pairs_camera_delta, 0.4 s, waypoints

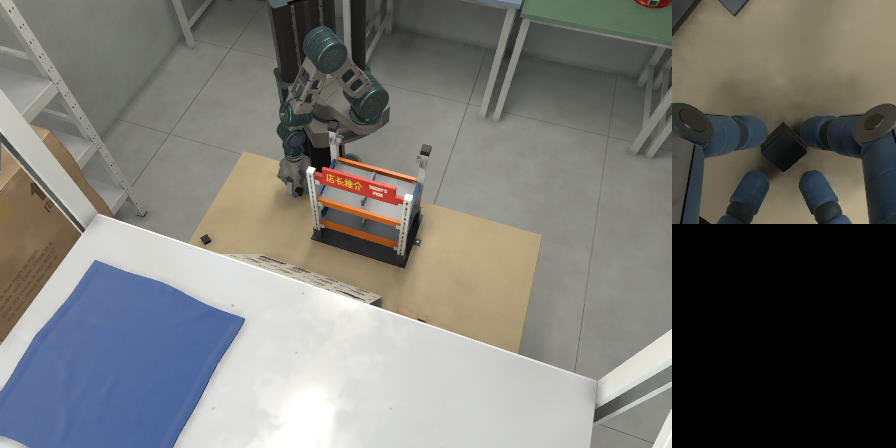R -131 -128 1797, 3 57 82, -93 -28 23, 40, tips 0 -30 157, 29 0 158, 0 30 157, -29 0 157. Base. Camera 1481, -4 -53 -85

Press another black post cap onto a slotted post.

position x=+0 y=+7 z=+9 rotation rx=-0.1 ry=-0.1 rz=+0.1 grip=+1 index index_x=+0 index_y=+0 index_z=+0 middle middle_x=+0 middle_y=+0 middle_z=+0 ring ring_x=+0 ring_y=+0 ring_z=+0 | base forward=+0 left=+0 turn_left=+0.0
